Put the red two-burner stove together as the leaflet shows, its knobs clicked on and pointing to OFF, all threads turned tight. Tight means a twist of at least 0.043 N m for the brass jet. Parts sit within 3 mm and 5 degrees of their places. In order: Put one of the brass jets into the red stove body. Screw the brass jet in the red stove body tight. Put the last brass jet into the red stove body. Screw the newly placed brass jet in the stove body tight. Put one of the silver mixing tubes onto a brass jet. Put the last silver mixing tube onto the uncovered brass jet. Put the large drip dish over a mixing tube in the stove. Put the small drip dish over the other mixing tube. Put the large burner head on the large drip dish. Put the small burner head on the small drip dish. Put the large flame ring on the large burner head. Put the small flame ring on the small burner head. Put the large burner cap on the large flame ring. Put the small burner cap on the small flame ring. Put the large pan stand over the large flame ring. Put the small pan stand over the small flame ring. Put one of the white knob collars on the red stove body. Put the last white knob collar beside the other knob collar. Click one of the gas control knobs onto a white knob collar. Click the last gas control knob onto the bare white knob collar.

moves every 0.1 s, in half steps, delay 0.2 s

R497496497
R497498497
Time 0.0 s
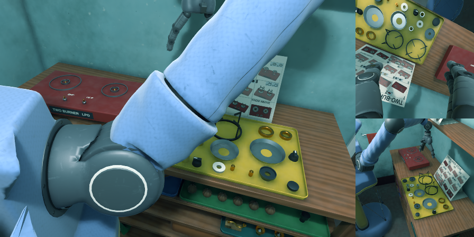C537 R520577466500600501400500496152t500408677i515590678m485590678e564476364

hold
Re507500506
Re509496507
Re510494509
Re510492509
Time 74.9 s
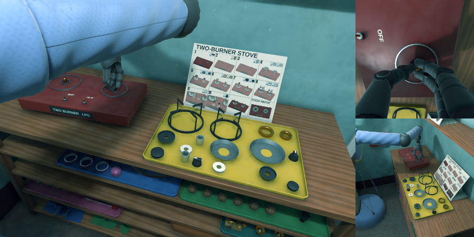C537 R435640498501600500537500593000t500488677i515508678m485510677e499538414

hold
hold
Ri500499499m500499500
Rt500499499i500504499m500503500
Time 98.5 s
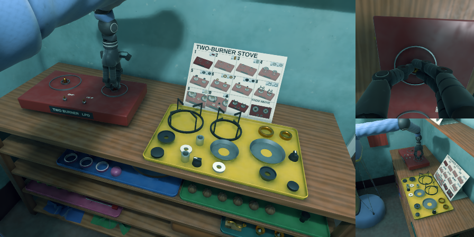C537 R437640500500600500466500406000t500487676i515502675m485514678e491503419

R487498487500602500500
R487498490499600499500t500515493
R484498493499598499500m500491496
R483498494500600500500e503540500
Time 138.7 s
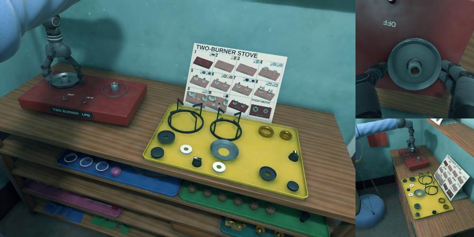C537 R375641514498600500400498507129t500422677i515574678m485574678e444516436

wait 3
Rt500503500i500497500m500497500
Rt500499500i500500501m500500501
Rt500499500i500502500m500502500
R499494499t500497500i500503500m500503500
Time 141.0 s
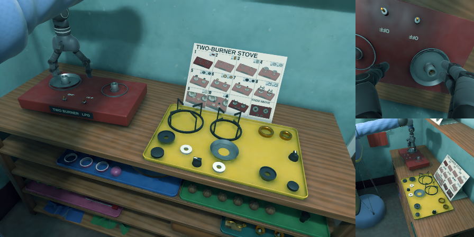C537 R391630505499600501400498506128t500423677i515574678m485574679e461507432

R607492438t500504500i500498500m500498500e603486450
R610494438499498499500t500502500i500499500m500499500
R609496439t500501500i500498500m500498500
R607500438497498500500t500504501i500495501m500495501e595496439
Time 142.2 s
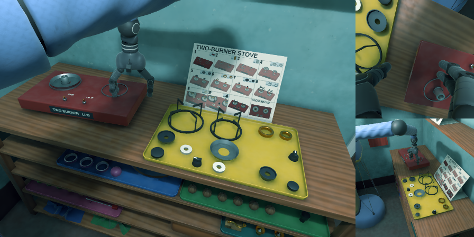C537 R464630466499600501400499503118t500429677i515570678m485570678e525498390

R606510442500498500500e558512419
R607514441e555512417
R606518439499498499500e551512415
R605520441e545514418
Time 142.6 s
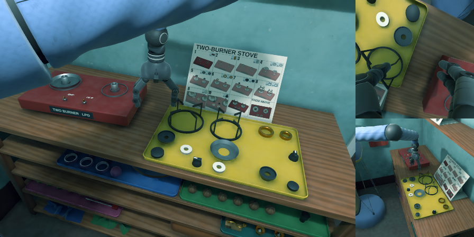C537 R488632453499600501400499501119t500429677i515570678m485570678e540499371

R606522442e542516418
R605524443500498500500e542540415
R603528442e542552409
R605534440e534544418
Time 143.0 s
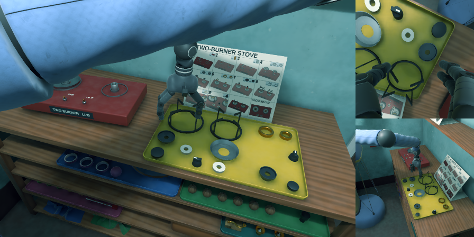C537 R512638440499600500400499500119t500429677i515570678m485570678e550501353

R600534445500500497500e523526435
R595536448500498497500e520526438
R583534453e518544439
R568528460e514542452
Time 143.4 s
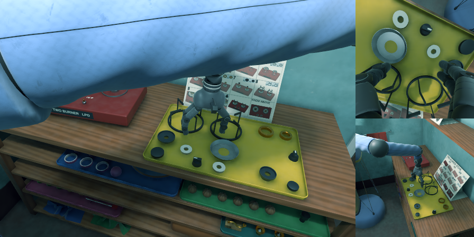C537 R535646427498600500400498499119t500429677i515570678m485570678e557509335

R552522470e508522469
R534514480
R520510486
R511502492
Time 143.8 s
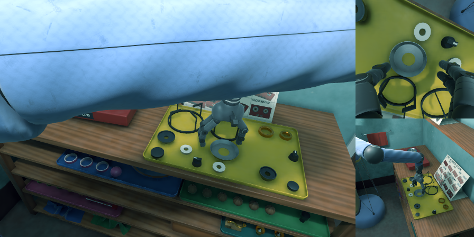C537 R550652420499600500400499498119t500429677i515570678m485570678e560516324

R507500496
R503498497
hold
hold
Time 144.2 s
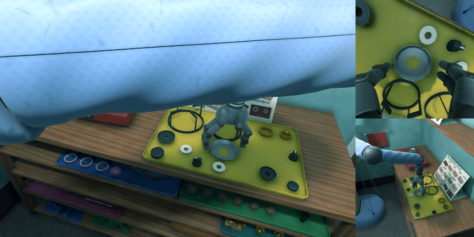C537 R552654418499600500400499498119t500429677i515570678m485570678e561517322

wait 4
R496496499
hold
R496496499
hold
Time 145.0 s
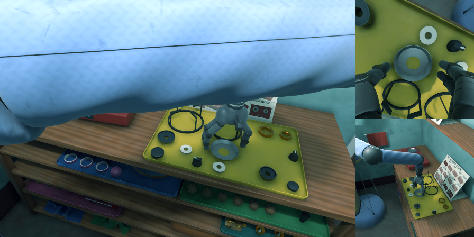C537 R552654418499600500400499498119t500429677i515570678m485570678e561517322

hold
R503510500500498500500
R506524500
R503528500
R499522499501500499500
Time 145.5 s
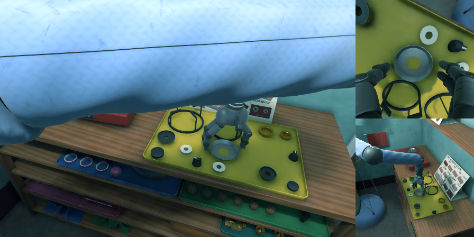C537 R553655418499600500400499498119t500429677i515570678m485570678e561517322

hold
hold
R497496500
hold
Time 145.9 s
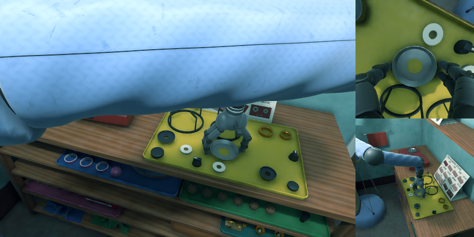C537 R553660418499600500400499497119t500429677i515570678m485570678e561520323

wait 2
Rt500506500i500496500m500495500
hold
Ri500496500m500495500
Ri500496500m500494500
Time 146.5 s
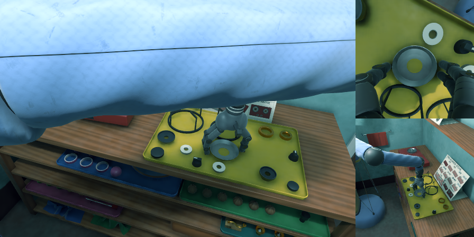C537 R553660418499600500400499497117t500430677i515569678m485569678e561520323

Rt500501500i500496500m500494500
Rt500502500i500495500m500499500
Rt500498500i500495500
Rt500499500i500501500m500499500
Rt500504500i500499500m500496500
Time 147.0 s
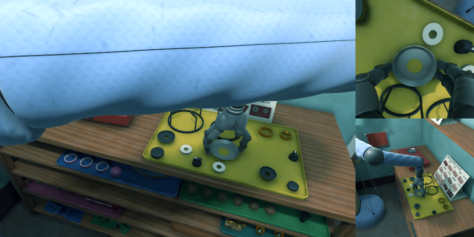C537 R553660418500600500400500497107t500433677i515562678m485563678e561520323

Rt500507500i500497500m500494500
hold
Rt500506500i500495500m500494500
Rm500494501
hold
Rt500506501
R497484497
R497464497
R496444501
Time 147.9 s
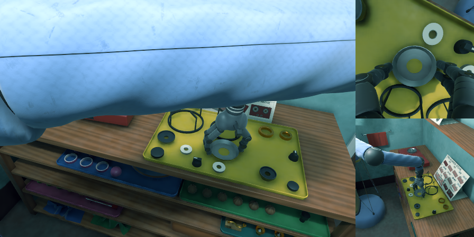C537 R553660418499600500400499497105t500434676i515561678m485562678e561520323

R489432506e500474494
R476428513e497470506
R462426524e496472516
R452436531e493478530
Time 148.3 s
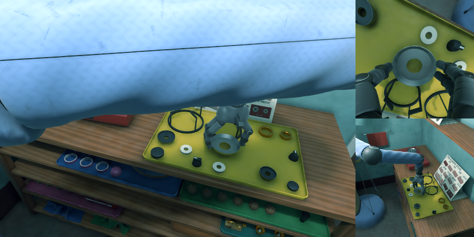C537 R553650419500600501400500497105t500434677i515561678m485562678e561516321

R446452534499502501500e490480541
R435468542e489490551
R418476554500502500500e482496572
R404484562499502499500e476492586
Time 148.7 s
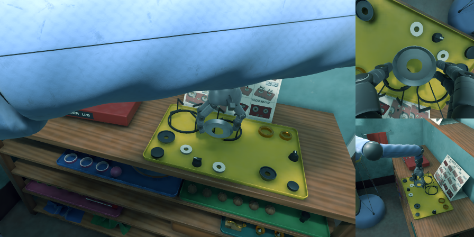C537 R543637425499600501400499498105t500434677i515561678m485562678e560510325

R394486569
R394486569500502500500
R393488568e463500593
R394490569501502501500e458500596
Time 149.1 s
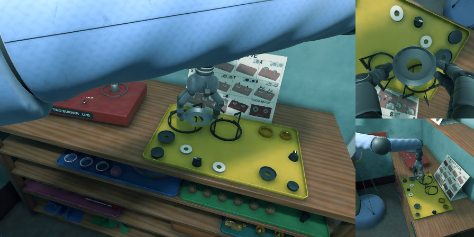C537 R524633439500600500400500500105t500434677i515561678m485562678e555507342

R395490568501504501500e453504595
R394492569e449504593
R394492569500502500500e446502591
R394490569e442504589
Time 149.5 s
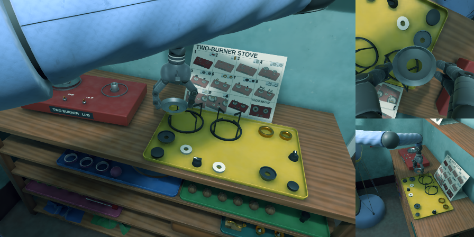C537 R501632454500600500400500502105t500434677i515561678m485562678e546507363

R394490569500502500500e438508588
R393490568e432510588
R395492568501502501500e428506584
R394492569501502501500
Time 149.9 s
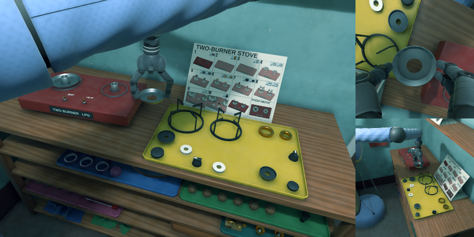C537 R478631470500600500400500504105t500434677i515561678m485562678e532507384

R395494568e417506581
R402496564501502499500e410482576
R414498555e415480565
R425498547503502500500
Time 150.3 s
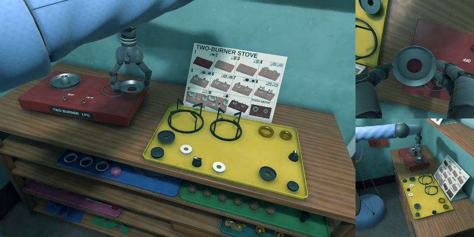C537 R455630485499600499400499505105t500434677i515561678m485562678e515507402

R442500535501502501500
R459500527
R470500518
R479498510
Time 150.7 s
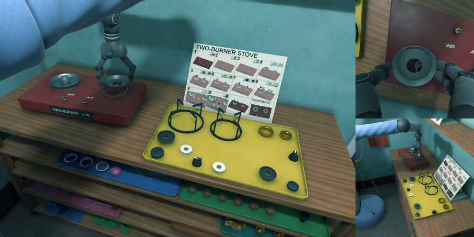C537 R439630496499600500400499507105t500434677i515561678m485562678e500505414

R484496507
R490496504
hold
hold
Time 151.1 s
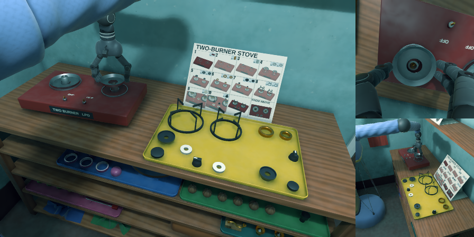C537 R434631499499600500400499506105t500434677i515561678m485562678e495506417

hold
hold
hold
R503510500503500500500
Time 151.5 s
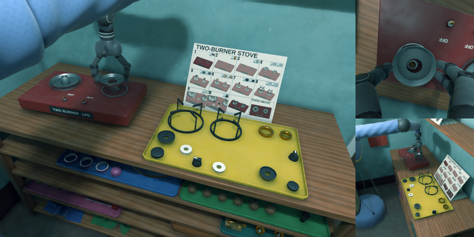C537 R434631499499600500400499506105t500434677i515561678m485562678e495506417

R507522499506500500500
R506530497
R500530500e494520506
R496526499
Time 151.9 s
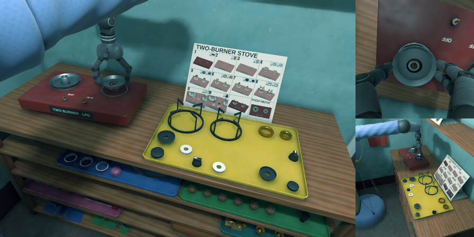C537 R435634500499600502400499506105t500434677i515561678m485562678e497508416

R496518499
R497516497
R499514499
hold
